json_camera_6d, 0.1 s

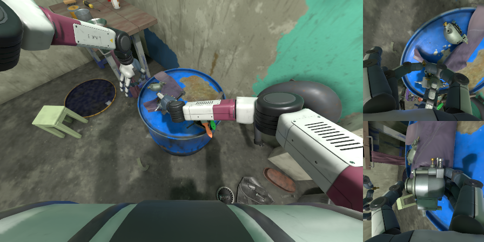R -95 -119 701, -35 -35 87, 65 58 49, 80, tips 0 -50 145, 23 47 147, 0 47 147, -23 47 147. L -236 -203 664, 0 40 92, 71 -65 28, 3, tips 0 12 129, 23 -87 140, 0 -8 131, -23 -86 141. Camera 665, 0 -47 -88
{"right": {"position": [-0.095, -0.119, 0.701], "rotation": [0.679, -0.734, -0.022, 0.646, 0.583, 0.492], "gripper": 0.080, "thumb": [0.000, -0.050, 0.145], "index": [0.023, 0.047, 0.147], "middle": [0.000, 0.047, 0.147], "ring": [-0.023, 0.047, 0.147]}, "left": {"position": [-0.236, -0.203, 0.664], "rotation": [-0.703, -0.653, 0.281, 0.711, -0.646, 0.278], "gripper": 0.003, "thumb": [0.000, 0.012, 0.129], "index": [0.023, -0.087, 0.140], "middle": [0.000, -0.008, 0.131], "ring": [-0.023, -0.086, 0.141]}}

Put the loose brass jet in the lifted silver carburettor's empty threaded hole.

{"right": {"position": [-0.097, -0.118, 0.697], "rotation": [0.737, -0.675, -0.028, 0.559, 0.586, 0.587], "gripper": 0.065, "thumb": [0.000, -0.020, 0.141], "index": [0.023, 0.029, 0.145], "middle": [0.000, 0.029, 0.146], "ring": [-0.023, 0.029, 0.146]}, "left": {"position": [-0.236, -0.203, 0.663], "rotation": [-0.703, -0.654, 0.280, 0.711, -0.646, 0.278], "gripper": 0.000, "thumb": [0.000, 0.010, 0.127], "index": [0.023, -0.087, 0.140], "middle": [0.000, -0.004, 0.128], "ring": [-0.023, -0.086, 0.141]}}
